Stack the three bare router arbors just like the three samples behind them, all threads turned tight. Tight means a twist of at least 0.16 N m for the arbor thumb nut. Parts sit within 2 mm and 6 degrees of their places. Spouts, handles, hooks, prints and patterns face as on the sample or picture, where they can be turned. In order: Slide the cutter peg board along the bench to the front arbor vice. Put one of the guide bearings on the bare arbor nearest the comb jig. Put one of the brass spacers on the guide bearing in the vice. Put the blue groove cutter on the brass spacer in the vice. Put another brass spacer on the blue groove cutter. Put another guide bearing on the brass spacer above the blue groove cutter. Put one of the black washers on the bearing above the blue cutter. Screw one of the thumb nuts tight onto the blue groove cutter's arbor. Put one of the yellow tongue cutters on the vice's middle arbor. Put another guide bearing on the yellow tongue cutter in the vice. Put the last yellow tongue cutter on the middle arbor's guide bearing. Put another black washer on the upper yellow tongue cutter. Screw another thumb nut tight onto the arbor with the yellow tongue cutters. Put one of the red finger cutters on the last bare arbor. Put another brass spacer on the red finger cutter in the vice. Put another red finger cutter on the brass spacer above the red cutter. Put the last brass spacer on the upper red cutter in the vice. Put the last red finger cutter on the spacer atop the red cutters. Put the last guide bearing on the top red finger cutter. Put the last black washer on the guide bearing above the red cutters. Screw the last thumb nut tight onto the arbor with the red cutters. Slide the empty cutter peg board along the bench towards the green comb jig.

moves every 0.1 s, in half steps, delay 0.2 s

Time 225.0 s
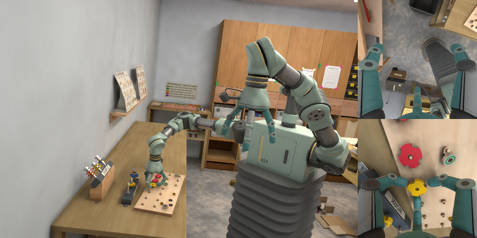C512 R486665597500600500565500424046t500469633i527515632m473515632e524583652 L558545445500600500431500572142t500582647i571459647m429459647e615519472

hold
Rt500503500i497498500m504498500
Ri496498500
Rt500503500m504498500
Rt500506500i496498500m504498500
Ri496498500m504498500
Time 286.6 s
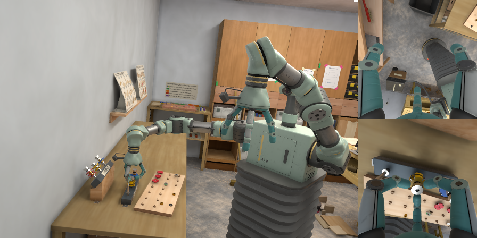C512 R460651583500600500501500600031t500476632i520511632m480511632e512585631 L558545445500600500431500572142t500582647i571459647m429459647e615519472

R504496501500352500500
R503496500500350500500
R504498498500350500500
R503496500500350500500
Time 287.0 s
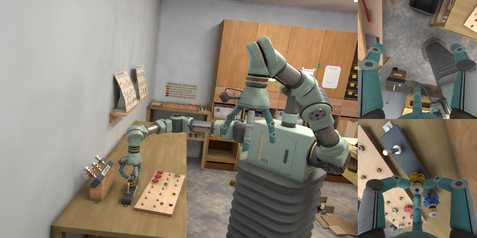C512 R460651583500600500429500571031t500476632i520511632m480511632e512583631 L558545445500600500431500572142t500582647i571459647m429459647e615519472

R503496500500350500500
R504496501500374500500
R503496500500416500500
hold
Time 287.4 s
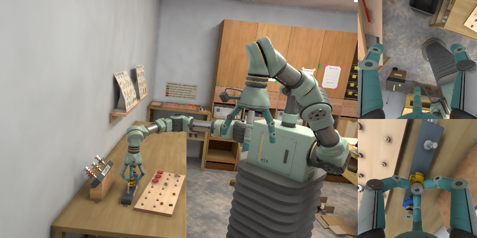C512 R460651583500600500401500510031t500476632i520511632m480511632e512582631 L558545445500600500431500572142t500582647i571459647m429459647e615519472

hold
hold
hold
hold
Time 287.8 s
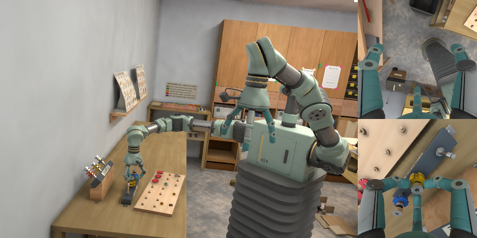C512 R460651583500600500400500492031t500476632i520511632m480511632e511582631 L558545445500600500431500572142t500582647i571459647m429459647e615519472

Rt500505500i496498500m504498500
hold
Rt500505500m504498500
Rt500504500i496498500m504498500
Rt500498500i496498500m504498500
Rt500499500i500500501m501500500
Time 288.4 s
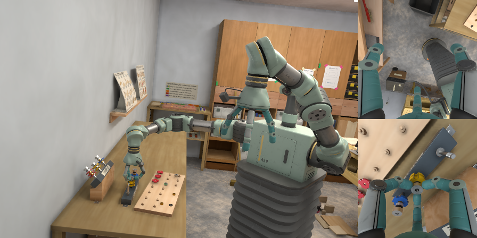C512 R460651583500600500400500492022t500481633i516509632m484509633e511582631 L558545445500600500431500572142t500582647i571459647m429459647e615519472

Rt500505497i493496495m507496495
Rt500511493i486492489m514492489
Rt500515490i481489484m519489484
Rt500513491
R504494501500524500500i483491487m518490486
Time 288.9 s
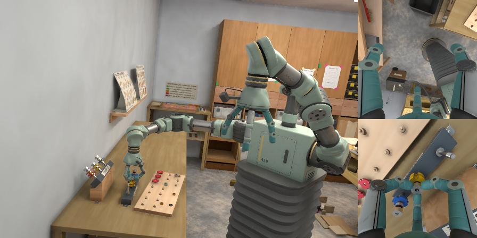C512 R459652583500600500400500492018t500482631i515508631m485508632e511582631 L558545445500600500431500572142t500582647i571459647m429459647e615519472

R504494501500566500500t500511494i485493489m516491488
R504494501499608501500t500508496i488495493m512493492
R504494501499634501500
R504494501499644501500t500508495i487496492
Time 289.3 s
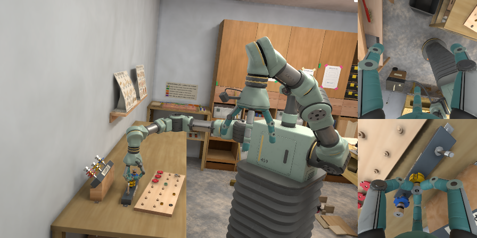C512 R460652583500600500400500509017t500483631i515507631m486508631e511582631 L558545445500600500431500572142t500582647i571459647m429459647e616519472

R504496501500648500500t500510493i485494489m514491489
R506496500500648500500t500511492i483493487m516490487
R506496500500648500500t500512492i482492486m518489486
R506496500500648500500
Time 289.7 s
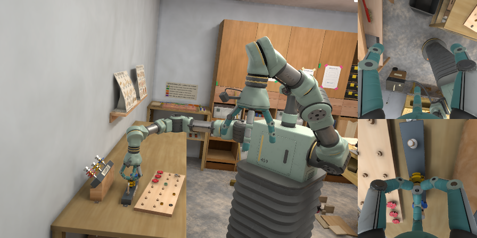C512 R459652583500600500434500575018t500483631i515507632m486508632e512584631 L558545445500600500431500572142t500582647i571459647m429459647e616519472

R504494498500650500500
R504494498500650500500i482493487
R504494498500650500500
R504494498500648503500
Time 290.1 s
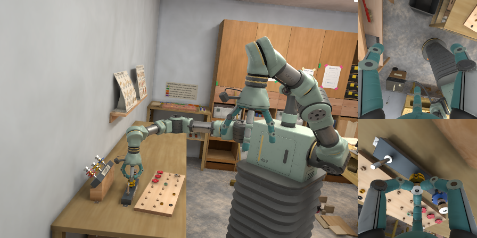C512 R460652583500600500517500599017t500483631i514507631m486508631e512585631 L558545445500600500431500572142t500582647i571459647m429459647e616519472

R504494498500648503500
R504494498500648503500
R503494500500650500500
R503496500500650500500
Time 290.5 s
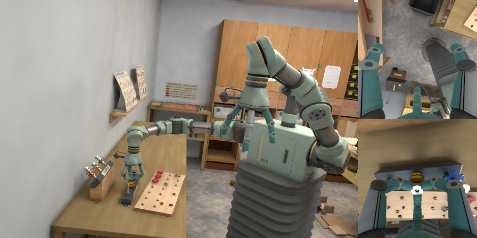C512 R460652583500600500576500565017t500483631i514507631m486508632e512587631 L558545445500600500431500572142t500582647i571459647m429459647e616519472

R503494500500650500500
R503496500500650500500
R503496500500650500500
R503496500499650501500
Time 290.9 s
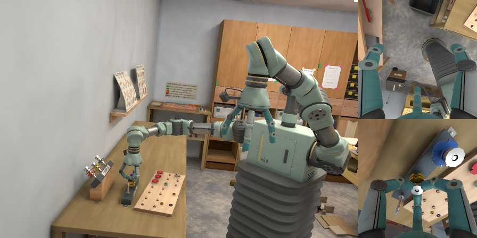C512 R460652583500600500600500491017t500483631i514507631m486508632e512589631 L558545445500600500431500572142t500582647i571459647m429459647e616519472

R503494500501648501500
R503494500501648501500i481494487
R503496500500648500500
R503496500500650500500
